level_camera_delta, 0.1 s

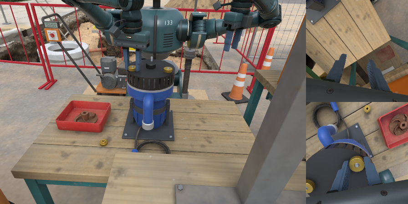R -65 261 645, -1 100 0, -96 -1 28, 29. L 300 208 736, -1 100 0, 77 1 63, 44. Base. Camera 1260, 1 53 85, 100 -3 0

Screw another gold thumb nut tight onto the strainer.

R501500500499515500471 L500500500 B500500500
